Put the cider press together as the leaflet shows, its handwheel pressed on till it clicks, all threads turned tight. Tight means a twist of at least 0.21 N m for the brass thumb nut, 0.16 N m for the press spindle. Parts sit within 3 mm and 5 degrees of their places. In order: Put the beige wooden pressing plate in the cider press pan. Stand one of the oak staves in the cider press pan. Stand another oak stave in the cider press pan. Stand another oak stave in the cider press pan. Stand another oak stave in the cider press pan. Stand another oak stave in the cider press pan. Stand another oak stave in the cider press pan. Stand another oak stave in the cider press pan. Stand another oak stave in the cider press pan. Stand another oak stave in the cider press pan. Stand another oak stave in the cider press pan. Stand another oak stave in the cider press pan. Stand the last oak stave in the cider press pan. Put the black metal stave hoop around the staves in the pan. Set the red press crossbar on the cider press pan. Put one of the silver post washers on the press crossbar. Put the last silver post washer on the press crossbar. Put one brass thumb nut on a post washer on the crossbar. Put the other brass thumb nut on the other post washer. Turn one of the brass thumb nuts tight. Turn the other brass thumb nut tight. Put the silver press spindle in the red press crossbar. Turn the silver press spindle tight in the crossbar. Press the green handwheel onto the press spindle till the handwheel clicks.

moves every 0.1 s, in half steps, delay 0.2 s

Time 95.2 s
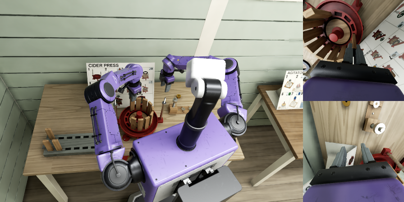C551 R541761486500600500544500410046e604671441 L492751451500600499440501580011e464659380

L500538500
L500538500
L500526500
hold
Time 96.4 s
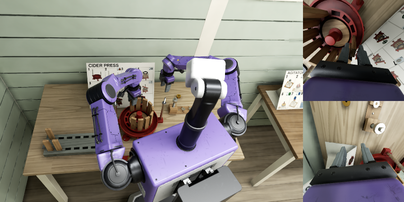C551 R541761486500600500544500410046e604671441 L492758451500600500439500579028e465663382

L500472500
L494448500500502500506
L476424500500504500500
L449414498500508500500e462462473
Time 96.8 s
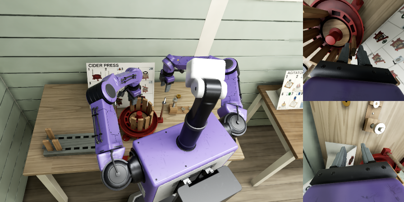C551 R541761486500600500544500410046e604671441 L492756451500600500439500579029e465663382

L414432498500512500500
L384460495500516500500
L364490491500518500500
L358508487500518500500
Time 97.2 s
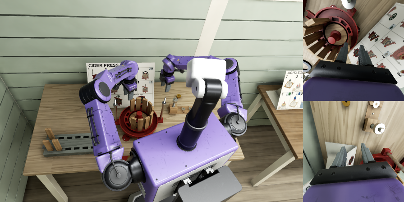C551 R542760486500600500544500410046e604671441 L483744450500600500443500582034e460657378

L360518471500516500500
L365522456500516500500e420512451
L372522438499516501500e418508440
L377524425499518501500
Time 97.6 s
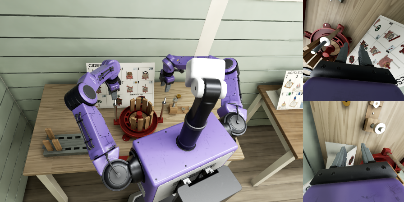C551 R541761486500600500544500410046e604671441 L461745448500600500451500587034e449657372

L383524414499518501500
L389524409500518500500
L395522403500516500500
L398522398500516500500e435506405
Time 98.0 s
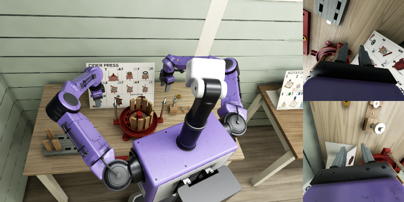C551 R541761486500600500544500410046e604671441 L441749436500600500460500592034e436658362

L403522394500516500500e438512400
L406522391500518500500e444516397
L406524391499518501500e451520396
L408524391499518501500
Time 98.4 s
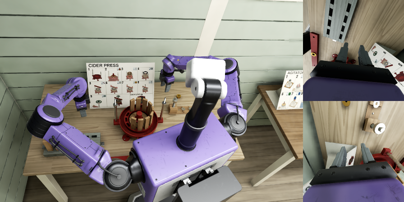C551 R541761486500600500544500410046e604671441 L425752420500600501468499595034e425659347

L408526391499516501500
L408528391500516500500
L410532393500516500500
L415538399500516500500e481546409
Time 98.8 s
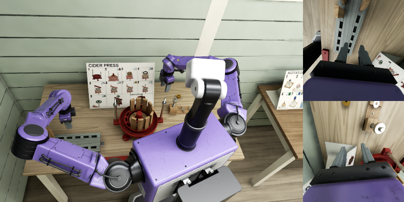C551 R541761486500600500544500410046e604672441 L410756403500600501478499597034e417662330

L437550422499514501500e487542439
L458558449e491536470
L480560475
L492554491
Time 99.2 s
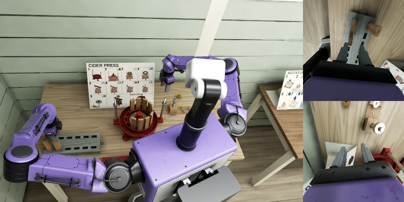C551 R541760486500600500544500410046e604672441 L398763387500600501486499599034e414669315

L497536497
L499520499500500500500
hold
hold
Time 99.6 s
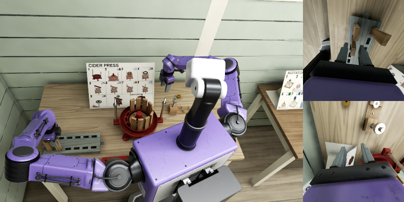C551 R541761486500600500544500410046e604671441 L396771386500600500487500599034e413672315

hold
hold
L501500501500500500466
hold
hold
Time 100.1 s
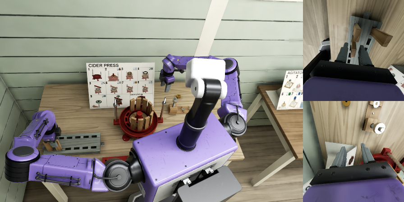C551 R541761486500600500544500410046e604671441 L396771385500600500487500599034e413672316

hold
L500486500
L500460500
L512436513500494500500
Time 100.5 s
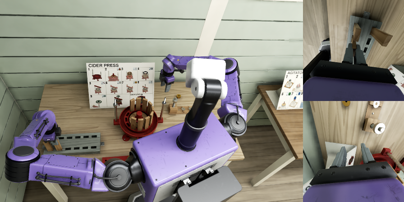C551 R541761486500600500544500410046e604671441 L396771385500600500487500599011e413672316

L532422535500482500500
L557426565500468500500
L578438591501458499500e517452571
L590454604500452500500e524450594
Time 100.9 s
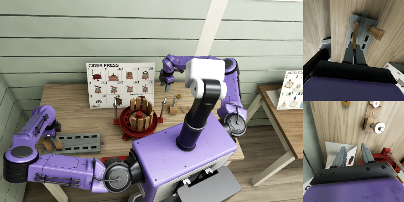C551 R541760485500600500544500410046e604671441 L398762388500600500482500598011e414669315

L596464610500450500500e532454606
L597468612500450500500e539460611
L599470610501450499500
L601472611501450499500
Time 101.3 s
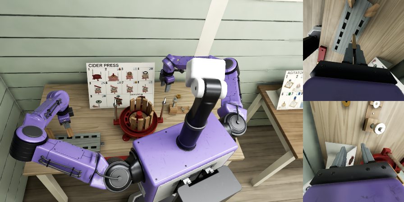C551 R541761486500600500544500410046e604671441 L412754404499600500457500590011e417661328

L603472609501450499500
L607472605501450499500
L610472600500450500500
L615472593500450500500e577486587
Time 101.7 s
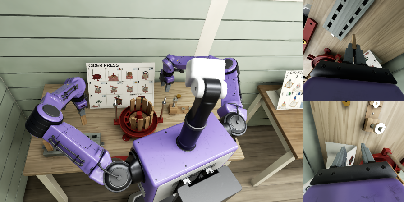C551 R541761486500600500544500410046e604671441 L428750422500600500434500575011e425656346

L622470586500450500500e581488580
L630470574501452499500e581488567
L636472557501458499500e582482557
L641474539503468500500e579478544
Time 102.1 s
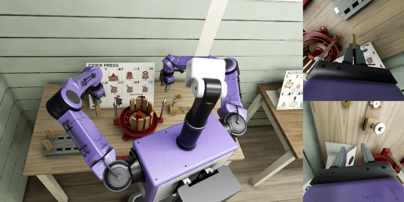C551 R541761486500600500544500410046e604671441 L446745437500600499416500554011e438653361

L645478519
L643494505500492500500
L636518495
L609540495
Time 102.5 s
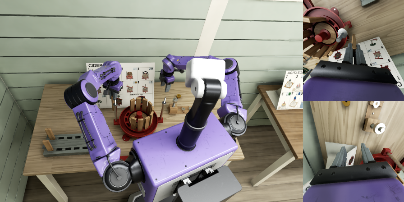C551 R541761486500600500544500410046e604671441 L468741443499600500408499539011e451650369

L570554496
L534550499
hold
L503516497
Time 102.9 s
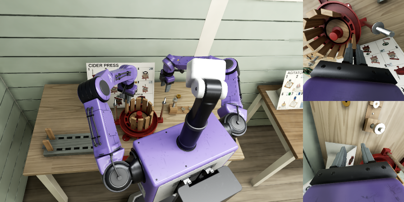C551 R542761486500600500544500410046e604671441 L485747443500600499408500539011e460650374

hold
hold
hold
L499504501
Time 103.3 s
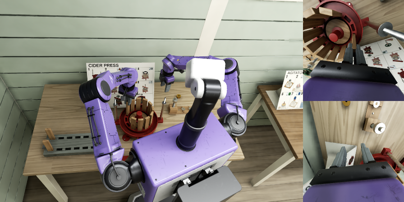C551 R541761486500600500544500410046e604671441 L486750443500600500408500539011e461651376

L496510501
L497522500
L499532501
L500538500
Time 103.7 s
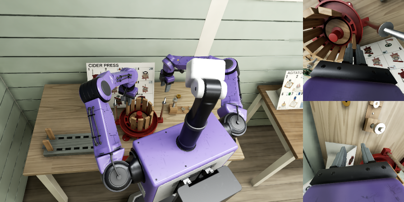C551 R541761486500600500544500410046e604671441 L486751443500600500408500539011e461652376

L500538500
L500526500
Le496510504
hold
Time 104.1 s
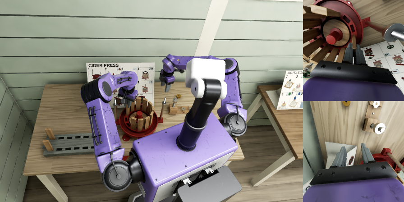C551 R541761486500600500544500410046e604671441 L486757443500600500408500539011e462655377

L500504500
hold
hold
L500504500500500500517
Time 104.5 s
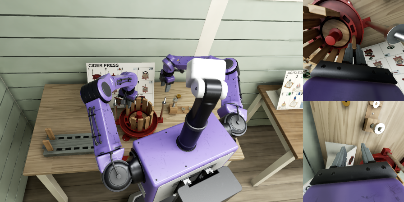C551 R541760486500600500544500410046e604671441 L486757443500600500408500539011e461656378

hold
hold
hold
L501484499
